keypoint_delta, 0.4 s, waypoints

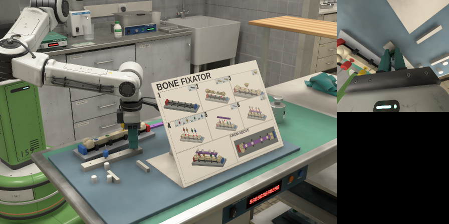R -114 547 1077, 0 100 6, 10 6 -99, 15. Base. Camera 599, 0 38 93, 100 0 0

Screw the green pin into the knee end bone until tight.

R489455507496501482504499514 B500500500
